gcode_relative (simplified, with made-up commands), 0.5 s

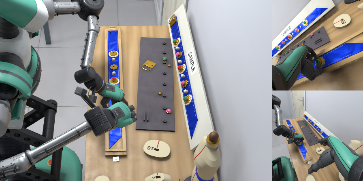R 388 -241 278, -20 37 -91, 80 60 6, 96, tips 15 -12 123, 21 106 124, 4 106 125, -13 107 122, -28 104 102. L 401 20 27, 1 -1 -100, -100 -8 -1, 7, tips 18 -31 106, 18 -62 107, 7 -44 63, -10 -43 56, -22 -41 51. Base. Camera 394 -1116 1305, 6 70 -71, 100 -6 2

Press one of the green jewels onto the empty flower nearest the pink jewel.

T2 G91 G1 X0.2 Y-0.4 Z10.8 A0.0 B0.0 C0.0 S0.0
